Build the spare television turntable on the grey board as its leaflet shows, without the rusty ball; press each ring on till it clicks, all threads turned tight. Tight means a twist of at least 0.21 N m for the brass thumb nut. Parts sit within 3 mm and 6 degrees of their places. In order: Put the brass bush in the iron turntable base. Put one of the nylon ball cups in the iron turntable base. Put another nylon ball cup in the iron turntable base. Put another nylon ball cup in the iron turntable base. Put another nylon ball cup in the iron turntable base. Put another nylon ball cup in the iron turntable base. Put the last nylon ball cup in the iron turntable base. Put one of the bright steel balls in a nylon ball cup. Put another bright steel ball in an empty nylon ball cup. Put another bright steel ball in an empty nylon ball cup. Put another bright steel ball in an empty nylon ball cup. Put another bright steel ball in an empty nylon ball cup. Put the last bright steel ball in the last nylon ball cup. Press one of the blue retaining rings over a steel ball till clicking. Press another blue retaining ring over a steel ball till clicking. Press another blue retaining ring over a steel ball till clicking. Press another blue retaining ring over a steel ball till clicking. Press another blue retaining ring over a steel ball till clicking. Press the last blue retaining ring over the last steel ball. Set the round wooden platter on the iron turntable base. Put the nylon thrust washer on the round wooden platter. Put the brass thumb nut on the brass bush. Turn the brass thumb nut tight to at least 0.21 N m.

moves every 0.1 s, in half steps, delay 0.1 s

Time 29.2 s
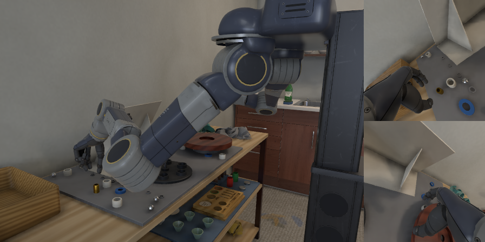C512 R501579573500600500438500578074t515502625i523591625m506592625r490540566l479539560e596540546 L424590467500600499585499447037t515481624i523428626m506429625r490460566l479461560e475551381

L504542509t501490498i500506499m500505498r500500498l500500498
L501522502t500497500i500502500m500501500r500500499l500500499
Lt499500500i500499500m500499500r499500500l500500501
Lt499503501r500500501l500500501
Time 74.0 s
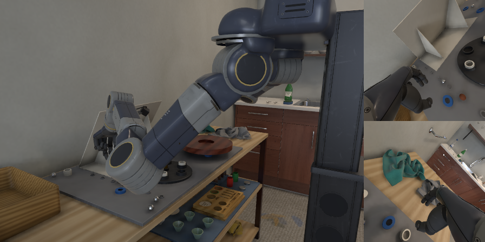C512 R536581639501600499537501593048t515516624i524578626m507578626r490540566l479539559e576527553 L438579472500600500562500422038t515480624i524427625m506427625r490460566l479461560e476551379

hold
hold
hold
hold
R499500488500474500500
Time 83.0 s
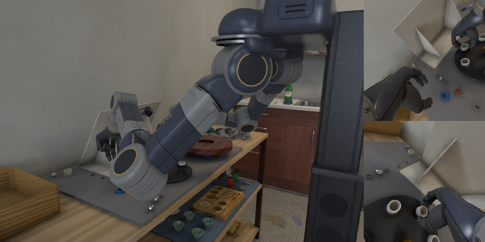C512 R466600525499600500407499537029t515526624i524569625m506570625r490543556l478542551e569556531 L442579469500600500562500422038t515480624i524427625m506427625r490460566l479461560e478553377

R503428500t500495500m500502500r500496503l501498505e487474520
R506418498r500499505l500499503e486472521
R512428493r500499503l501499505
R518448491r500501505l501499504
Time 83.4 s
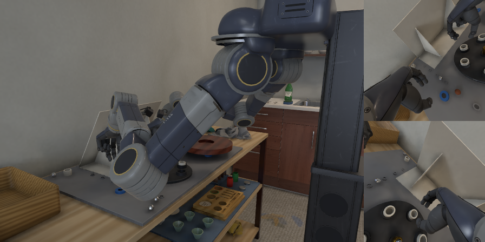C512 R467583525499600500407499537037t515521624i524573625m506573625r490541560l478540555e567550536 L442580469500600500562500422038t515480624i524427625m506427625r490460566l479461560e479553377

R521474492
R520496493l500500502
R514504495r500500502l500500501
hold
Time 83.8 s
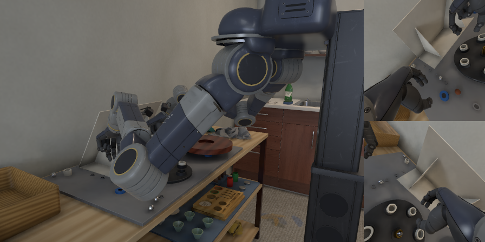C512 R471580523499600500407499537037t515521624i524573625m506573625r490541564l479540559e568551536 L442579469500600500562500422038t515480624i524427625m506427625r490460566l479461560e479553377

Rr500499501
Rr500499501
B500500499
B500501493
B500502482
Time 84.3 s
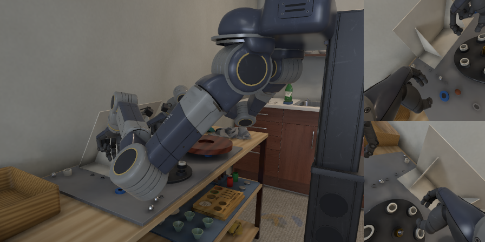C512 R471580523499600500407499537037t515521624i524573625m506573625r490540566l479539559e569551536 L442579469500600500562500422038t515480624i524427625m506427625r490460566l479461560e479553377

B499504468
B499506456
B499507445
B498508437
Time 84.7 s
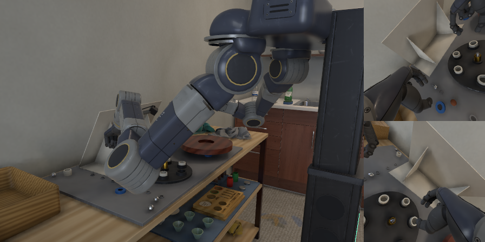C512 R481580532499600500412499547037t515521624i524573625m506573625r490540566l479539559e578551535 L447579482500600500553500415038t515480624i524427625m506427625r490460566l479461560e474553384

B498509430
B499509427
B499509426
B498509427
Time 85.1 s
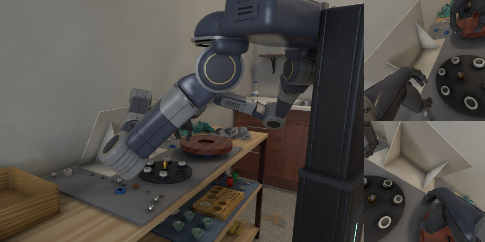C512 R504580546499600500424499565037t515521624i524573625m506573625r490540566l479539559e598551528 L460579504500600500534500406038t515480624i524427625m506427625r490460566l479461560e465553402

B498509430
B499508437
B499507445
B499505456
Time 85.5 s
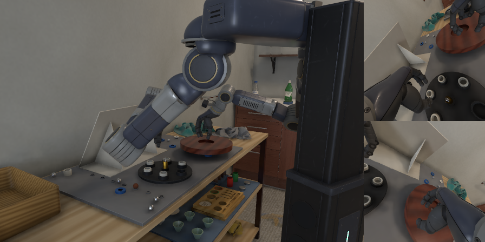C512 R529580555499600500439499579037t515521624i524573625m506573625r490540566l479539559e618551518 L476579523500600500514500401038t515480624i524427625m506427625r490460566l479461560e461553423

B499504468
B500502481
hold
hold
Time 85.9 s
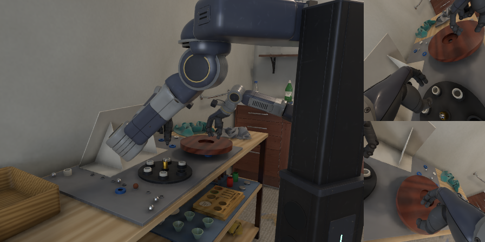C512 R539580557499600500446499584037t515521624i524573625m506573625r490540566l479539559e626551511 L484579529500600500505500400038t515480624i524427625m506427625r490460566l479461560e461553433

hold
hold
L476498477500494500500m500499500
L450498454500488500500t500501500i500499500
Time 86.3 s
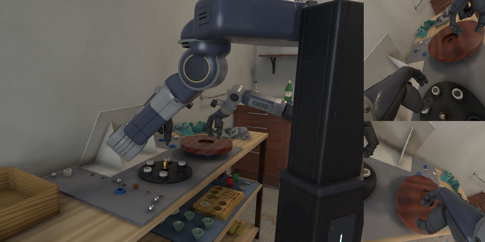C512 R539581557499600500446499584037t515521624i524573625m506573625r490540566l479539559e626551511 L482579528500600500507500400038t515480624i524427625m506427625r490460566l479461560e461553431

L425500434500484500500
L410500420500482500500m500499500e506514418
L403498416500480500500e508510418
L403498418500480500500t500501500i500499500e513508427
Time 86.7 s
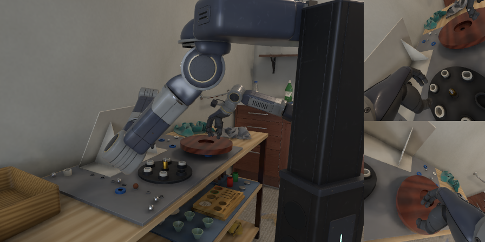C512 R539580557499600500445499584037t515521624i524573625m506573625r490540566l479539559e626551511 L463579512500600500521500402040t515480624i524426625m507426625r490460566l479461560e462557414

L401500422500480500500e515504435
L398500427499480502500m500499500e509498446
L393500434497480501500e501492458
L391498441498482499500t501501500i500499500e493486470
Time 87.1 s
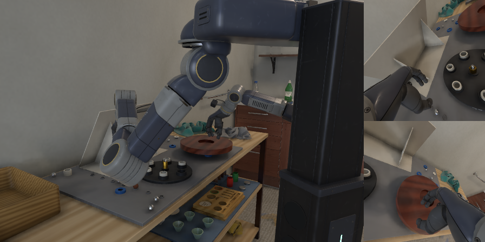C512 R539580557499600500446499584037t515521624i524573625m506573625r490540566l479539559e626551511 L441580496500600500535500406041t514481624i524425625m507425625r490460566l479461560e465557401

L385498454500482500500e482478484
L380498469499484502500e472472497
L378498494499488502500e456462519
L381500518500492500500e447454540
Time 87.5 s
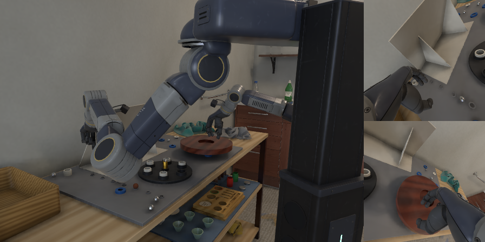C512 R539580557499600500445499584037t515521624i524573625m506573625r490540566l479539559e626551511 L414580490500600500546500411043t515482624i524424625m507425625r490460566l479461560e459551400

L388504539e445450560
L398510555e452450575
L412528556e467460582
L428544548e481470584
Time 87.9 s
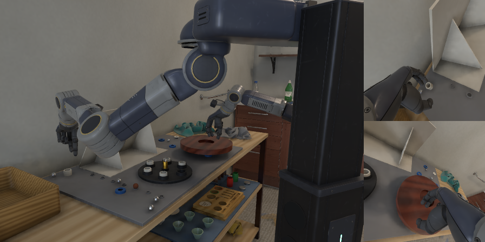C512 R539581557499600500445499584037t515521624i524573625m506573625r490540566l479539559e626551511 L391583500501600500547499412043t515482624i524424625m507425625r490460566l479461560e448540415

L451558535e497484568
L472562522e504494552
L488556511e509504539
L497544503e509506524
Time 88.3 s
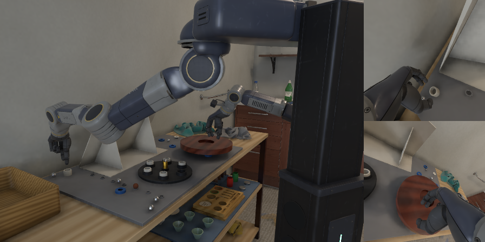C512 R539581557499600500446499584037t515521624i524573625m506573625r490540566l479539559e626551511 L383594505501600500547499412043t515482624i524424625m507425625r490460566l479461560e448538426

L502526501
hold
L504498499
hold
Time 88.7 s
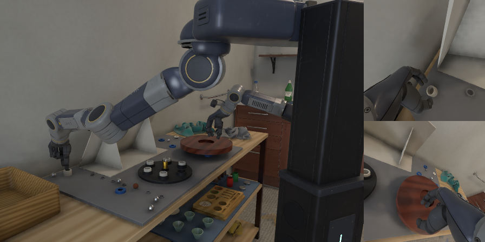C512 R539580557499600500446499584037t515521624i524573625m506573625r490540566l479539559e626551511 L382599506501600500547500412043t515482624i524424625m507425625r490460566l479461560e449539429

L504500499
L507512504
L508524507501500503500t500496500i500504500m500504500
L508526502t500493500i500508500m500507500
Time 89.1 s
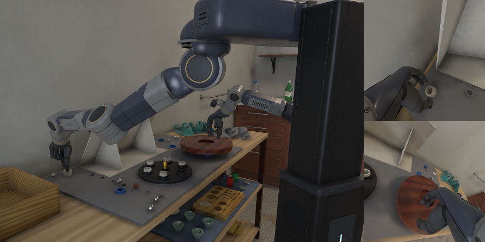C512 R539580557499600500446499584037t515521624i524573625m506573625r490540566l479539559e626551511 L383601506500600500547500412042t515482624i524424625m507425625r490460566l479461560e449539429

L504520499t500496500i499502500m500502500r500500499l500500499
L503510499i500502500m500502500r500500501l501500500
Lt500497500i500504500m500505500r500500501
Li500504500m500505500
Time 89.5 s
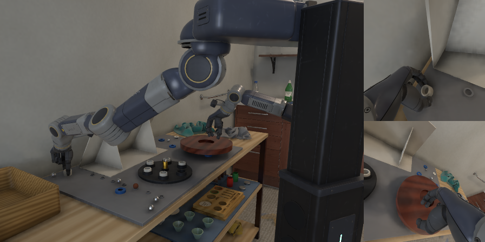C512 R539580557499600500446499584037t515521624i524573625m506573625r490540566l479539559e626551511 L383606506499600500547501412032t515477624i524430625m507430625r490460566l479461559e450541431

Li500504500m500504500
Lt499500500i499500500m500501500
Lt500496499i500502499m500502499r500500499l500500499
Lt500491498i500503499m500504498r500500497l500500498
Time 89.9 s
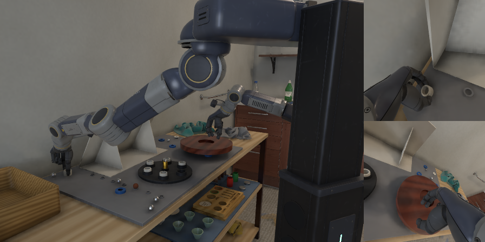C512 R539580557499600500445499584037t515521624i524573625m506573625r490540566l479539559e626551511 L383606506499600500547501412028t515475624i523433625m507433625r490460567l479461560e450541431

Lt501489498i500504499m500505498l500500497
L504494499i499504499r500500497
L506494502i499505499m499505499r500500497l501500497
Lr500500497
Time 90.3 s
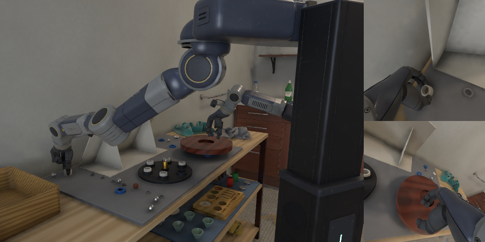C512 R539580557499600500446499584037t515521624i524573625m506573625r490540566l479539559e626551511 L383605507499600500547501412025t516473624i524433625m506434625r490460562l479461556e450541431

Lr500500497l501499498
Lr500500497l500500498
hold
L505482497t500490498r500499497l500499498
L508454494
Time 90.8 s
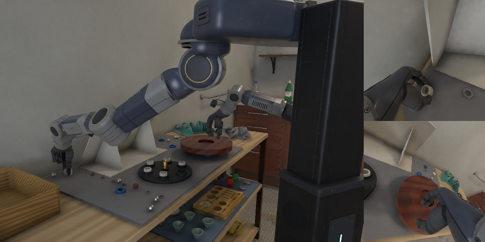C512 R539580557499600500446499584037t515521624i524573625m506573625r490540566l479539559e626551511 L383605507499600500547501412025t516473624i524434625m506434625r490460559l479461553e450541431

L524438485e492500453
L548444469r499499499l500499499e499510426
L569454457e512524418
L592470450e529538417
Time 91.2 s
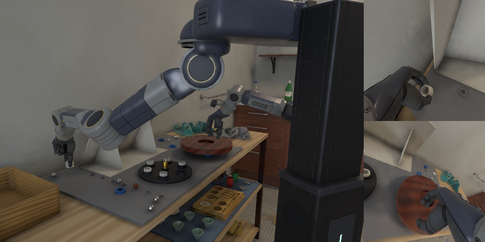C512 R539580557499600500445499584037t515521624i524573625m506573625r490540566l479539559e626551511 L390594502499600500547501412024t516473624i524434625m506434625r490459557l479459551e451544415

L610488445r500498499l500499500
L624498456499500497500
L631498473
L633500491e561546474
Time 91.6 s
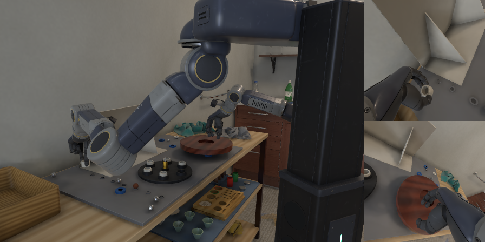C512 R539580557499600500445499584037t515521624i524573625m506573625r490540566l479539559e626551511 L414591492499600501548501412024t516473624i524434625m506434625r490457556l478458551e464556400

L634500502e557542485
L636500508e558540498
L634500514e556538508
L633500518e553534517
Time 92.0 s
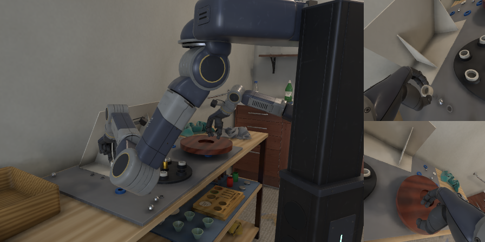C512 R539581557499600500446499584037t515521624i524573625m506573625r490540566l479539559e626551511 L439591493499600501548501412024t516473624i524434625m506434625r490457556l478458551e474563398

L632500522e550532522
L631500524e546528527
L631500524e544524533
L623502523e542520533
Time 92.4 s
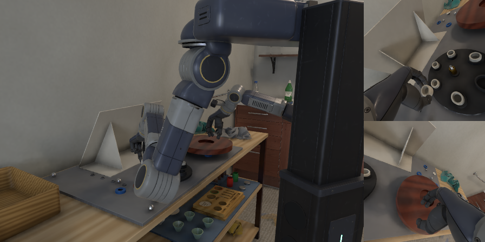C512 R539581557499600500446499584037t515521624i524573625m506573625r490540566l479539559e626551511 L468591498499600500548501412024t516473624i524434625m506434625r490457556l478458551e486570402

L611506519e538516531
L594512516t499491497e534512524
L576518512
L552522508501500498500
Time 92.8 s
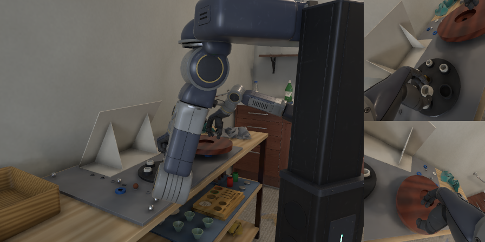C512 R539580557499600500445499584037t515521624i524573625m506573625r490540566l479539559e626551511 L494593503499600500548500412024t515473624i524434625m506434625r490457556l478458551e496574409

L530522504
L513516500
hold
L499502497
